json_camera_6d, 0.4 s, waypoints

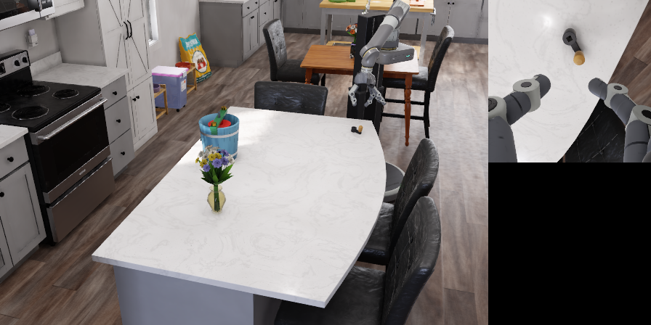R 656 -337 2929, -9 92 38, 99 3 15, 45, tips 0 -35 176, 30 122 159, 0 33 178, -30 124 157. Base. Camera 1234, -1 -89 -46
{"arm": {"position": [0.656, -0.337, 2.929], "rotation": [-0.125, -0.389, 0.913, 0.988, 0.033, 0.150], "gripper": 0.045, "thumb": [0.000, -0.035, 0.176], "index": [0.030, 0.122, 0.159], "middle": [0.000, 0.033, 0.178], "ring": [-0.030, 0.124, 0.157]}, "base": [0.000, 0.000, 0.000]}

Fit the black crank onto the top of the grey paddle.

{"arm": {"position": [0.636, -0.251, 2.975], "rotation": [-0.198, -0.525, 0.828, 0.979, -0.060, 0.196], "gripper": 0.046, "thumb": [0.000, -0.035, 0.176], "index": [0.030, 0.125, 0.156], "middle": [0.000, 0.033, 0.178], "ring": [-0.030, 0.124, 0.157]}, "base": [0.000, 0.000, 0.000]}
